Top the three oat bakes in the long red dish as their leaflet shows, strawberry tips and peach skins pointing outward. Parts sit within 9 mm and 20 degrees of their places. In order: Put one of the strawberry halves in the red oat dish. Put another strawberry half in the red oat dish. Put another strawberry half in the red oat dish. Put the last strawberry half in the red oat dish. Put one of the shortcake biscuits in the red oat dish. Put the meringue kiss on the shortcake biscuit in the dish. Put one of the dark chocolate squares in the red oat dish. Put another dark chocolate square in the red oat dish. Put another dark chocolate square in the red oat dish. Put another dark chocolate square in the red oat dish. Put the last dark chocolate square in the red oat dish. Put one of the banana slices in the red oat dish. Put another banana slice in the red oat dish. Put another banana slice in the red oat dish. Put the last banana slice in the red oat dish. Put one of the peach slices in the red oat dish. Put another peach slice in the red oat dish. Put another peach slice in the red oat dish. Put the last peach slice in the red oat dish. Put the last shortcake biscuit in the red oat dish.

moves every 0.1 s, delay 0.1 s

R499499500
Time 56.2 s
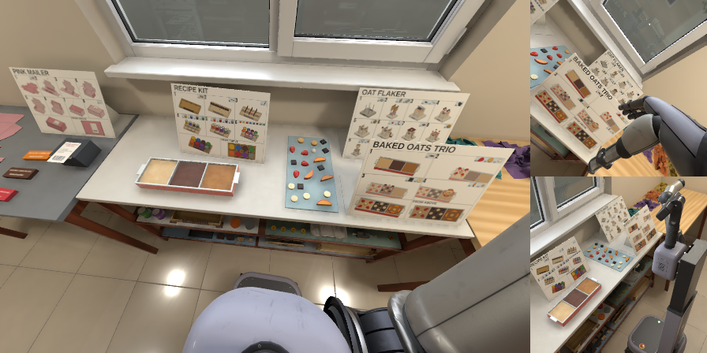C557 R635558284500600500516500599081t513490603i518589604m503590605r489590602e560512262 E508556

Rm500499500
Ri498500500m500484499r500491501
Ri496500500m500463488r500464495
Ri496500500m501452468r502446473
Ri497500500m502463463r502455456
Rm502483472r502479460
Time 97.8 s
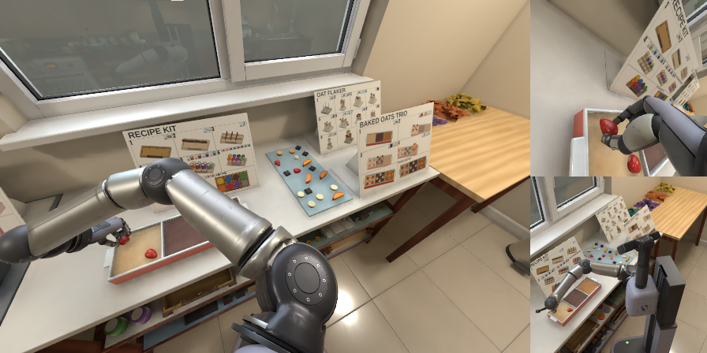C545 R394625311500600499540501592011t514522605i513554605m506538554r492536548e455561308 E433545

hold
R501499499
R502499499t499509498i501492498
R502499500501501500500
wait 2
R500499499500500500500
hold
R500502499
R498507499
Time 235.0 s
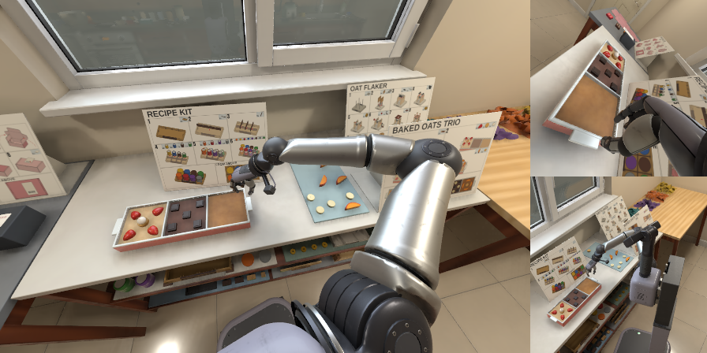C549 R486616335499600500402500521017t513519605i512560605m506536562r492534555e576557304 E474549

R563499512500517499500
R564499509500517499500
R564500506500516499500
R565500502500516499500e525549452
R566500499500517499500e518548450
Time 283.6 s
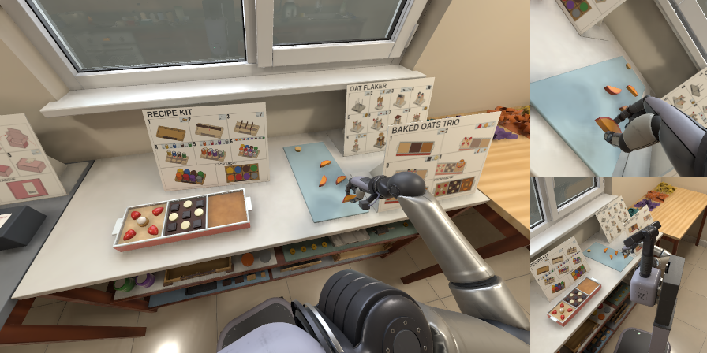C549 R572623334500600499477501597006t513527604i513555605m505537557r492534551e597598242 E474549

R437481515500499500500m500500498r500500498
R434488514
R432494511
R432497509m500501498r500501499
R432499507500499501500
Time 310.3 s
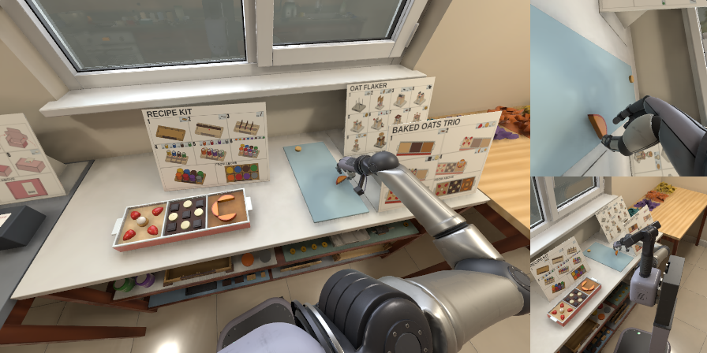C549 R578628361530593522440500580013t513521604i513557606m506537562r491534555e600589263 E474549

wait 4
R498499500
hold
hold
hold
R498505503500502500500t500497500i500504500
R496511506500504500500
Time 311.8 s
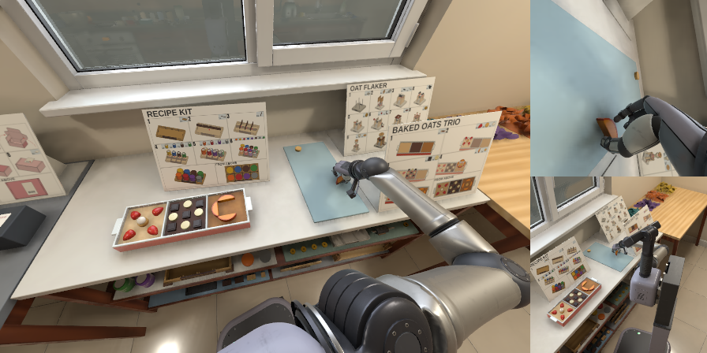C549 R577634363531593521443500582018t513518605i513561606m506537563r491534555e599588265 E474549

hold
R499499500501501500500t500505500i500495500
Rt500506500
Ri500494500
Rt500505500i500494500
Rt500504500i500494500
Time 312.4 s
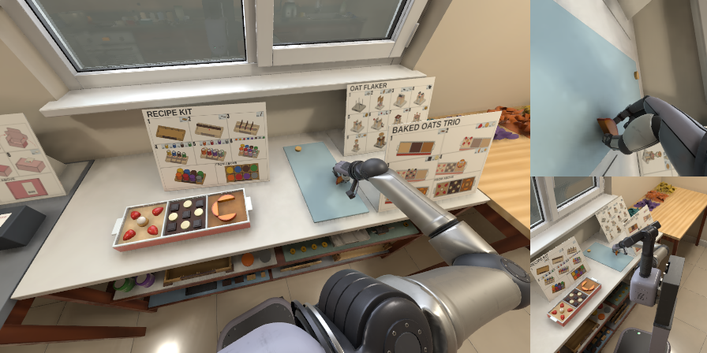C549 R577635363531593522444500583010t513524605i513556606m506537563r491534555e599589265 E474549

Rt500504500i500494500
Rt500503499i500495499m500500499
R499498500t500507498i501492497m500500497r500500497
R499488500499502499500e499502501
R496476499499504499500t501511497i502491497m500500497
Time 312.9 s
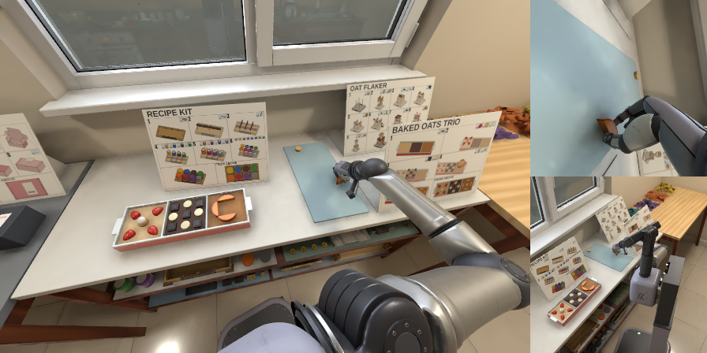C549 R577634363531593521444500583008t513524605i513552606m506537561r491534554e599589265 E474549

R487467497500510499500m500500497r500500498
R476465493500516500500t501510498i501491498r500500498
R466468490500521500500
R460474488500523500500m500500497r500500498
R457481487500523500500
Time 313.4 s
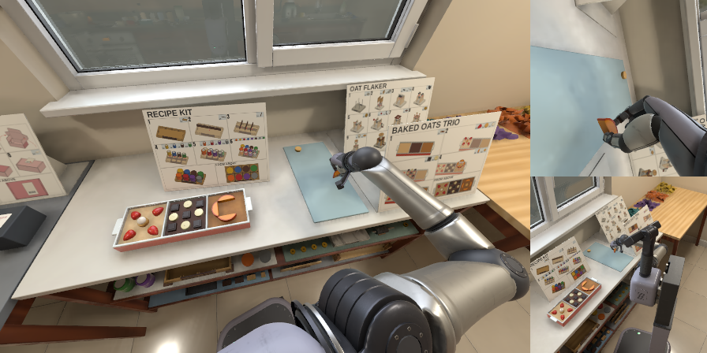C549 R568622360535593514462500592007t513525605i513553606m506537557r491534551e599588267 E474549

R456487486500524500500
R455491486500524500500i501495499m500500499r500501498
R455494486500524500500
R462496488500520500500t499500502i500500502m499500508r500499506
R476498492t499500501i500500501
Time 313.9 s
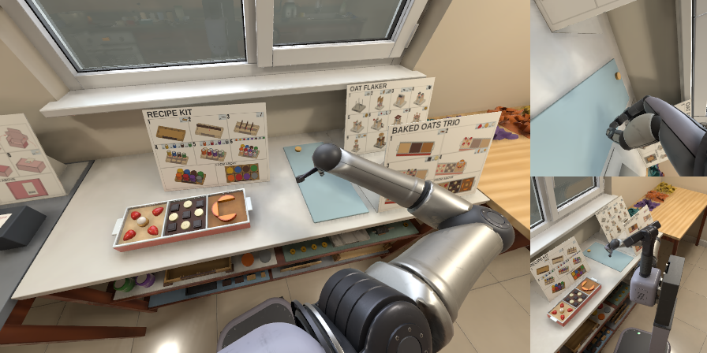C549 R549617354538593501497500600000t513533603i514544604m506537555r491535548e595576282 E474549

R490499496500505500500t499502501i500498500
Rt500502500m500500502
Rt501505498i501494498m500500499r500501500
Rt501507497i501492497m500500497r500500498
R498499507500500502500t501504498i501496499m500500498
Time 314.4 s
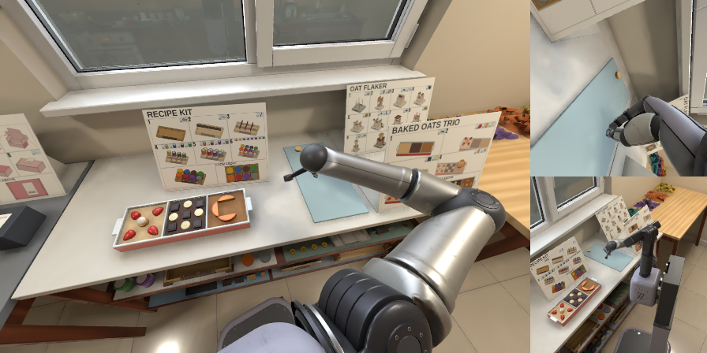C549 R546616353538592498504500600000t513534604i514543605m505537562r491534555e592571289 E474549

R497498517500500505500t500494500i499507501m501500500r500500499
R495498531501500509500t500486501i499516501m500500502r500500501
R493498542501500512500t500485500i498518500r500500502
R492499551501500515500t500489500i499513499
R491499557501500517500
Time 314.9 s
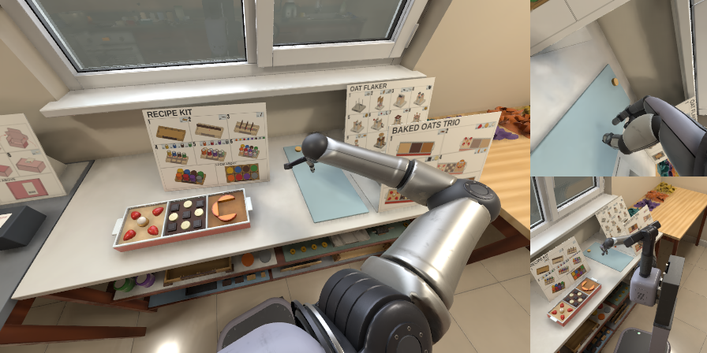C549 R544616364528596499504500600013t513522604i513557606m505537562r491533555e589568292 E474549

R491498557501500517500i500502500
R492498554501500516500
R493498545501500513500
R494498535501500511500
R496498522502500507500
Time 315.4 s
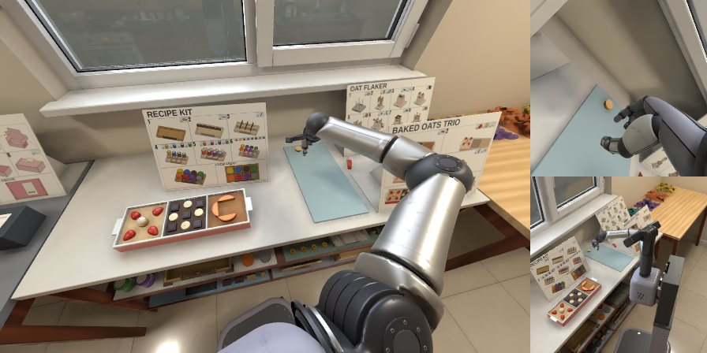C549 R540616387505600499504501600018t513518604i513561605m505537562r491533555e580562301 E474549

hold
hold
hold
R500500499500500500500
hold
hold
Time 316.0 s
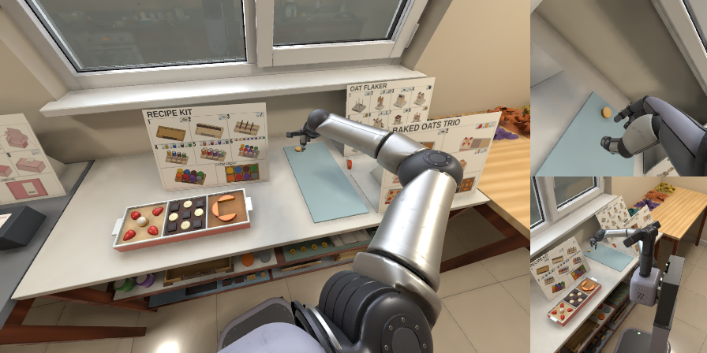C549 R540616392500600500504500600018t513518604i513561605m505537562r491533555e577561304 E474549

hold
hold
hold
R500499498
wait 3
R504499499500504500500t500498500i500501500
R509499499500508501500t500495500i500504500
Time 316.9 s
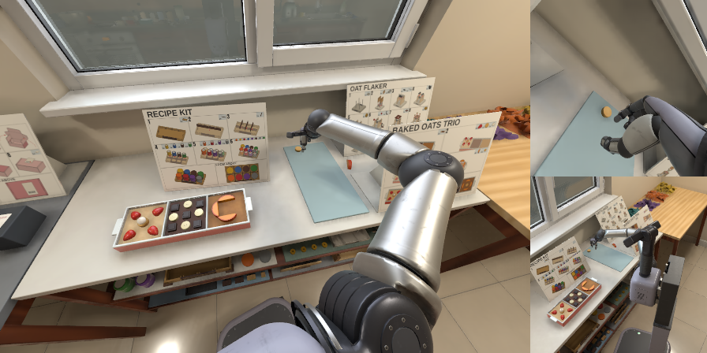C549 R540616391500600500504500600018t513518604i513561605m505537562r491533555e577562303 E474549

R515499498500514502500
R519499498500518502500
R522499498501521502500
R524499498501522502500i500501500
R525499498501523502500e505505496
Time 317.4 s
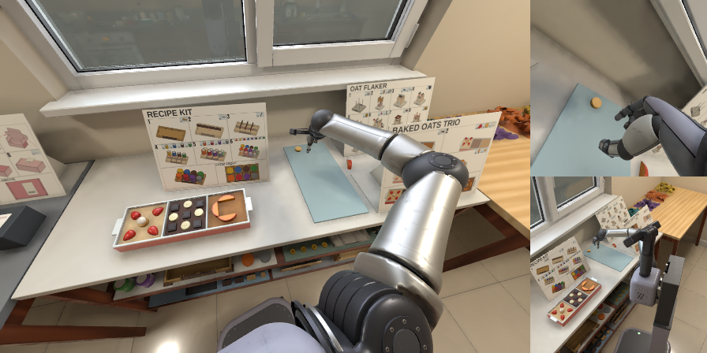C549 R547616391497600501528500596025t513514604i513565605m505537562r491533555e579562302 E474549

R525499498501523502500
R525499498501524502500
R525499498501523502500
R525499497502523502500
R525499497502523502500
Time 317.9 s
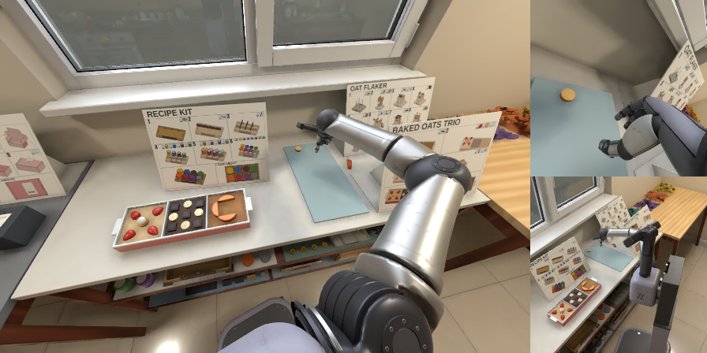C549 R557616390495600503557500582025t513513604i513566605m505537562r491533555e580563301 E474549

R524499497502524502500
R524499498502523502500
R524499498502523501500
R524500497502523501500
R524501497502523501500
